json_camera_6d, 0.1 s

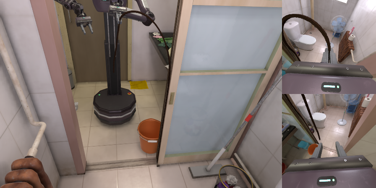R -386 -453 1324, 40 90 -19, -84 28 -46, 44. L -132 -447 1116, 18 86 -49, -95 1 -33, 4. Camera 1556, 4 -83 -56
{"right": {"position": [-0.386, -0.453, 1.324], "rotation": [0.361, -0.348, -0.865, -0.842, 0.277, -0.463], "gripper": 0.044}, "left": {"position": [-0.132, -0.447, 1.116], "rotation": [0.272, -0.518, -0.811, -0.945, 0.014, -0.326], "gripper": 0.004}}

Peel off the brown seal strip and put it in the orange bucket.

{"right": {"position": [-0.386, -0.453, 1.324], "rotation": [0.362, -0.348, -0.865, -0.842, 0.277, -0.464], "gripper": 0.044}, "left": {"position": [-0.132, -0.447, 1.116], "rotation": [0.269, -0.518, -0.812, -0.946, 0.016, -0.324], "gripper": 0.000}}
